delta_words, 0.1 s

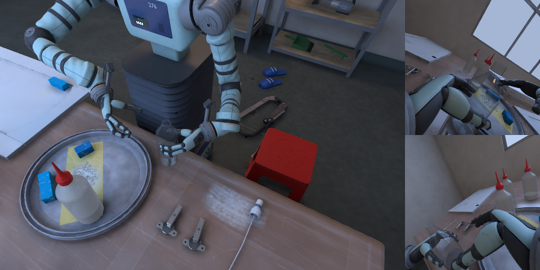R -179 512 479, 90 39 -18, -21 3 -98, 80, tips 13 -7 104, 18 84 106, 3 86 106. L -84 562 454, -95 22 21, 21 0 98, 55, tips 12 -1 106, 18 -68 105, 3 -70 105. Camera 679, 4 76 65, 100 -5 0

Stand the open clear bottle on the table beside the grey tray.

R right 13 down 23 near 7 tipnear 3 ccw 1 tipright 7t500500501i500501500 L down 5 tipaway 0 close 15t502480501i500517497m500508499
